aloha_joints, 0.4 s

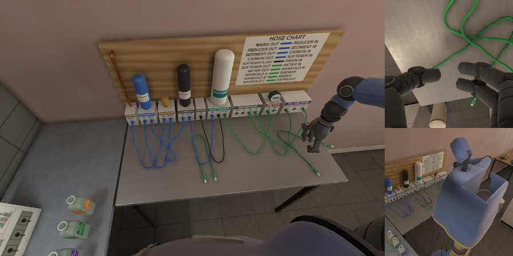R joints 85 82 -110 102 -67 -10 130, 537 -697 116, -2 -7 -100, 93 -36 0, 25, tips 0 -24 159, 15 23 160, -15 23 160. Torso joints 930. Base. Head -9 51. Camera 130 -23 890, 62 -9 -78, -16 -99 -1
[1.475, 1.439, -1.926, 1.786, -1.177, -0.167, 2.273, 0.16, 0.000, -0.024, 0.159, 0.015, 0.023, 0.160, -0.015, 0.023, 0.160, 0.930, 0.000, 0.000, 0.000, -0.157, 0.891]

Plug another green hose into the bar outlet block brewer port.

[1.402, 1.552, -1.904, 1.817, -1.130, -0.147, 2.772, 0.16, 0.000, -0.024, 0.158, 0.015, 0.023, 0.160, -0.015, 0.023, 0.160, 0.930, 0.000, 0.000, 0.000, -0.156, 0.891]
